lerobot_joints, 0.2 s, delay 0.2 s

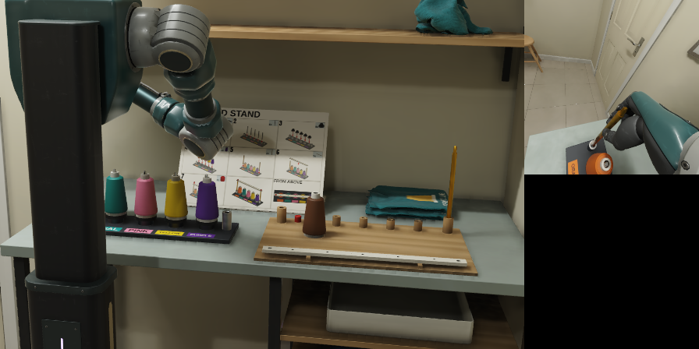R joints 46 1 -60 94 44 -72 24, 444 248 214, -20 18 -96, 62 79 2, 2, tips 16 34 124, 16 56 125, 7 45 62, -10 43 56, -22 42 51. Torso joints 832. Base. Camera -1196 -501 602, 96 14 -26, 15 -99 2
{"j1.pos": 46.4, "j2.pos": 1.4, "j3.pos": -60.3, "j4.pos": 94.0, "j5.pos": 44.1, "j6.pos": -72.2, "j7.pos": 23.8, "grip.pos": 2, "thumb_x.pos": 16.0, "thumb_y.pos": 33.6, "thumb_z.pos": 124.0, "index_x.pos": 16.1, "index_y.pos": 55.5, "index_z.pos": 125.2, "middle_x.pos": 6.7, "middle_y.pos": 45.3, "middle_z.pos": 62.4, "ring_x.pos": -10.2, "ring_y.pos": 42.6, "ring_z.pos": 55.6, "little_x.pos": -22.0, "little_y.pos": 42.2, "little_z.pos": 50.8, "t1.pos": 832.2, "forward.pos": 0.0, "left.pos": 0.0, "turn_left.pos": 0.0}

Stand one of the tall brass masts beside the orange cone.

{"j1.pos": 46.0, "j2.pos": 1.5, "j3.pos": -60.5, "j4.pos": 93.9, "j5.pos": 43.8, "j6.pos": -71.8, "j7.pos": 23.7, "grip.pos": 0, "thumb_x.pos": 16.8, "thumb_y.pos": 43.5, "thumb_z.pos": 121.1, "index_x.pos": 17.7, "index_y.pos": 45.6, "index_z.pos": 121.7, "middle_x.pos": 6.7, "middle_y.pos": 45.4, "middle_z.pos": 62.4, "ring_x.pos": -10.3, "ring_y.pos": 42.9, "ring_z.pos": 55.3, "little_x.pos": -21.3, "little_y.pos": 41.3, "little_z.pos": 51.6, "t1.pos": 832.3, "forward.pos": 0.0, "left.pos": 0.0, "turn_left.pos": 0.0}
